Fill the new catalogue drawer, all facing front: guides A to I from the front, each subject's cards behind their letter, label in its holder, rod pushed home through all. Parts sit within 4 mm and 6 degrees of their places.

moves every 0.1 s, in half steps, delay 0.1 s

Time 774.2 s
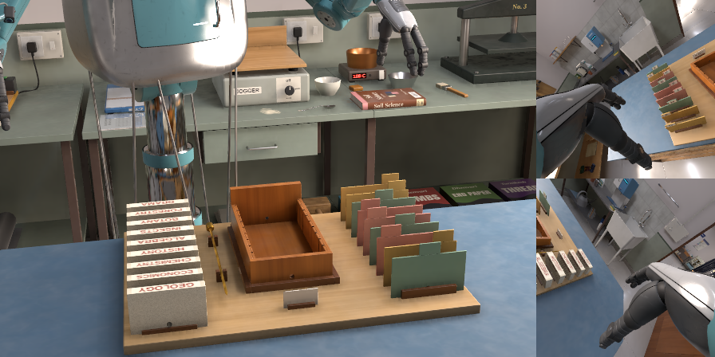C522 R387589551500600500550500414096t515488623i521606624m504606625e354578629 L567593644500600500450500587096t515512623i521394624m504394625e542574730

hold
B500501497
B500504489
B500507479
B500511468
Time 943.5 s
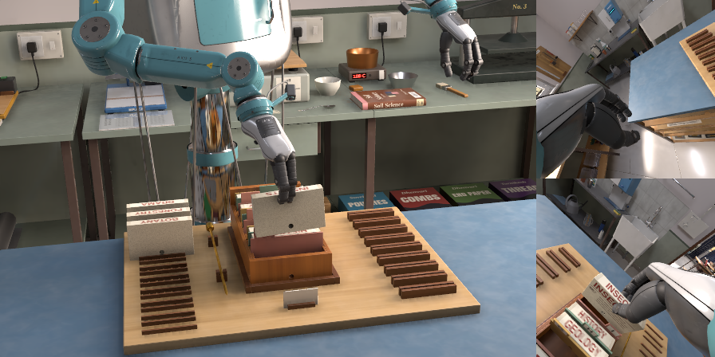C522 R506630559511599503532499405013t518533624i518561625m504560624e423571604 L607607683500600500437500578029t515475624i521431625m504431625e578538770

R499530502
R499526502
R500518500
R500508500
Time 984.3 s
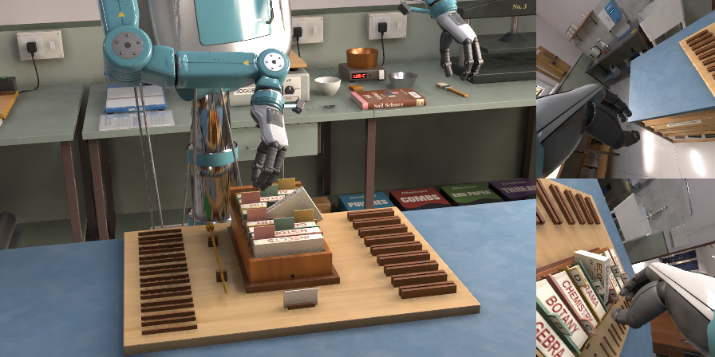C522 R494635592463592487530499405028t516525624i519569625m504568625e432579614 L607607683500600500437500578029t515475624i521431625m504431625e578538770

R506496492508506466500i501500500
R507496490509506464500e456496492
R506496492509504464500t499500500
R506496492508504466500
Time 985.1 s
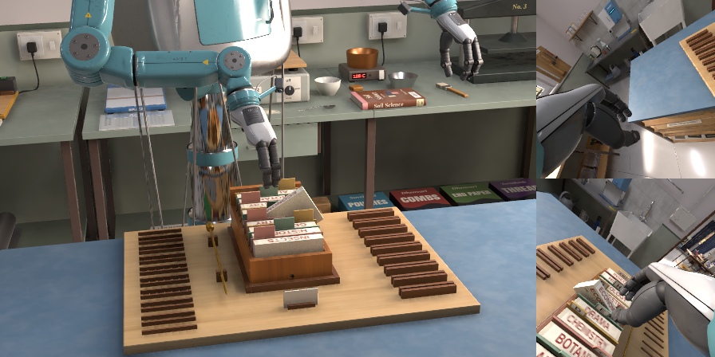C522 R499633589516599501523498403030t515525625i521569625m504569625e413578613 L607607683500600500437500578029t515475624i521431625m504431625e578538770

R506498492509506467500
R508500493509506467500
R510504493509504464500
R512510494508504466500e479504512
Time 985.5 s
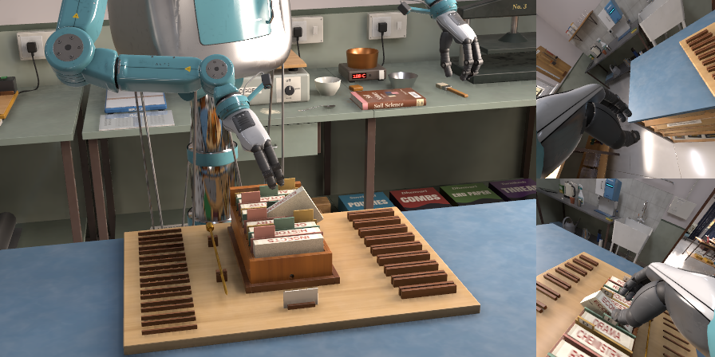C522 R502632588540592507519499402030t515525625i521569625m504569625e406579614 L607607683500600500437500578029t515475624i521431625m504431625e578538770

R521528498504504478500
R529546504502502491500
R531548505
R522536504
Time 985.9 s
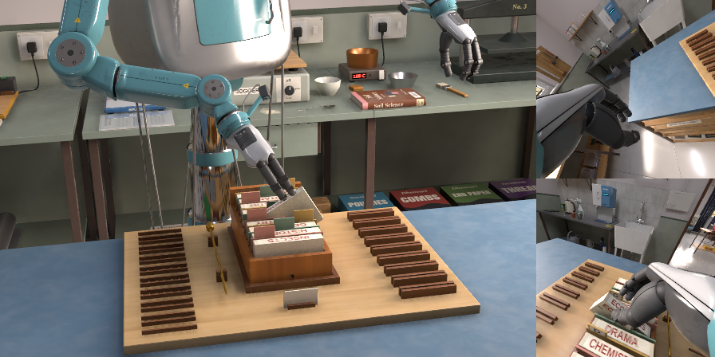C522 R507639588552585509517500401030t515525625i521569625m504569625e406581618 L607607683500600500437500578029t515475624i521431625m504431625e578538770

R510518503
R502506501
hold
hold
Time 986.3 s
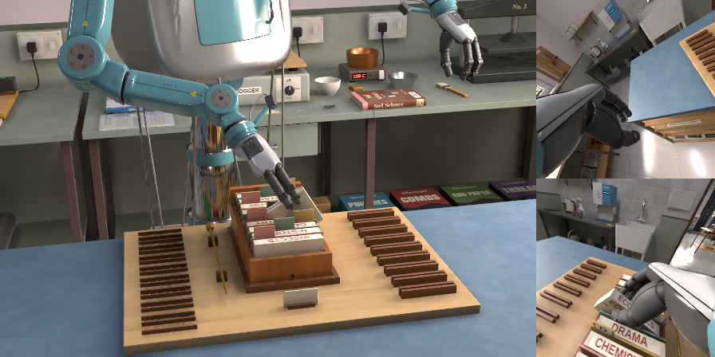C522 R509642588552585508517500401030t515525625i521569625m504569625e410583620 L607607683500600500437500578029t515475624i521431625m504431625e578538770

Rt500503500i500498500m500498500
Rt500506500i500495500m500496500
R500500500m500496500
Rt500505500i500495500m500496500
Rt500505500i500495500m500496500
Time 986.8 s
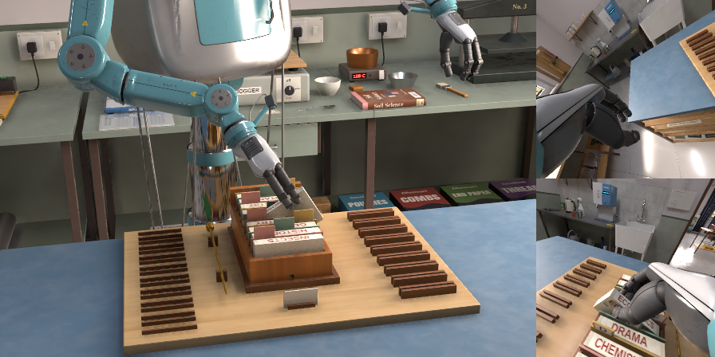C522 R509642588552585508517500401020t515530625i521565625m504565625e410583620 L607607683500600500437500578029t515475624i521431625m504431625e578538770

Rt500505500i500495500m500496500
Rt500501499i500499499m501500500
Rt501513496i500493498m500497499
Rt503524491i499486495m500494497
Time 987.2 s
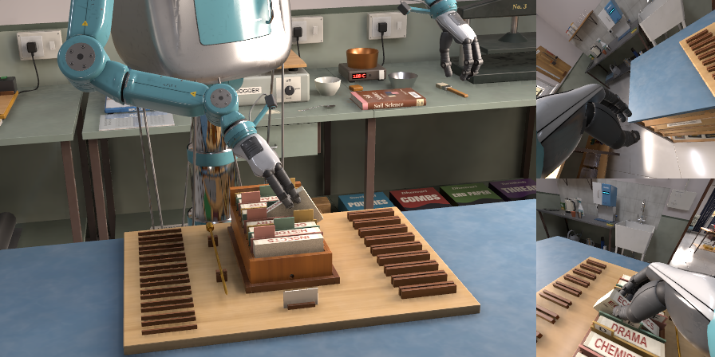C522 R509642588552585508517499401017t515531625i521563625m504563625e410583620 L607607683500600500437500578029t515475624i521431625m504431625e578538770

Rt504531487i499480493m500490496
Rt504529487i499480492
Ri499479492m501489496
hold
hold
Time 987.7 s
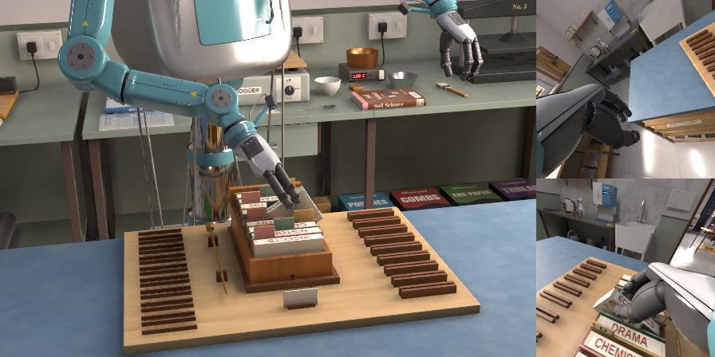C522 R509642588552585508517499401014t515534624i520562625m504563625e410583620 L607607683500600500437500578029t515475624i521431625m504431625e578538770

hold
Rt505528488i501483494
hold
Rt505528488
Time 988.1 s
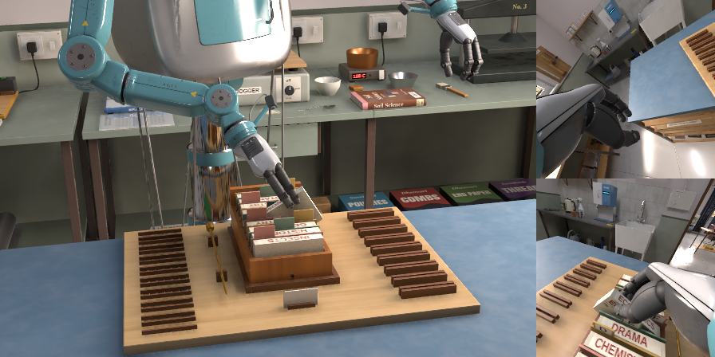C522 R509642588552585508517499401014t515534624i519562625m505563625e410583620 L607607683500600500437500578029t515475624i521431625m504431625e578538770

hold
hold
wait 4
R500492503500498500500
R500484503
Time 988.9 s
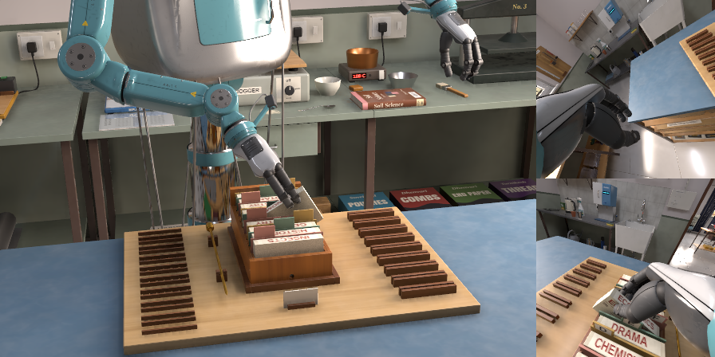C522 R509642588552585508517499401014t516534624i521563626m505563625e410583620 L607607683500600500437500578029t515475624i521431625m504431625e578538770

R500476503497498510500
R502474501496498522500
R504476501495500531500
R506480502495500534500e544490478
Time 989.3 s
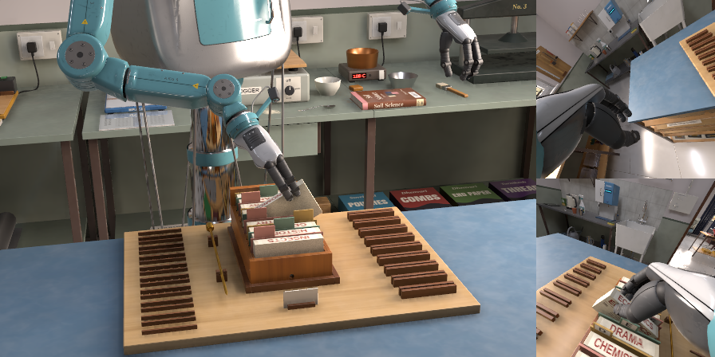C522 R509638589545589507518499402014t516534624i521563626m505563625e411582618 L607607683500600500437500578029t515475624i521431625m504431625e578538770

R508484503494500535500e551490481
R508490503494500535500
R509496502494500535500
R512500501494500535500
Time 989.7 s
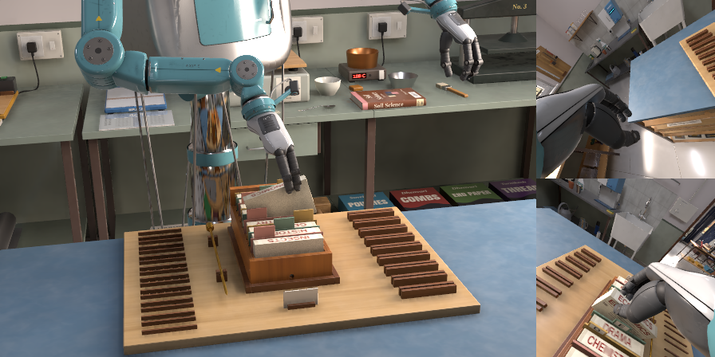C522 R509636589521598503518499402014t516534624i521563626m505563625e421580615 L607607683500600500437500578029t515475624i521431625m504431625e578538770

R513502502496500532500
R512504504495500526500
R508506503497500518500
R504506501498500509500
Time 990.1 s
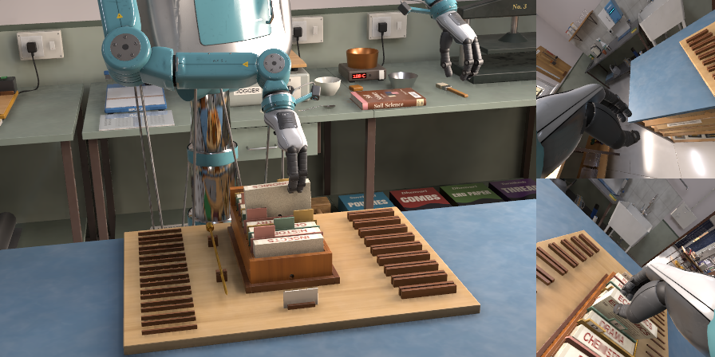C522 R511636589499600500518500402014t516534624i521563626m505563625e434579615 L607607683500600500437500578029t515475624i521431625m504431625e578538770

R502504501499500504500
R502502501
hold
R500500500
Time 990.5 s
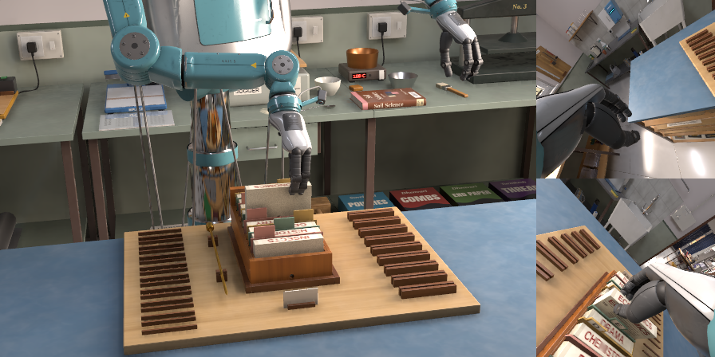C522 R511637589494600499518500402014t516534624i521563626m505563626e437579616 L607607682500600500437500578029t515475624i521431625m504431625e578538770

hold
hold
R500502500496500505500
R502502501493498510500
R502502501494498508500
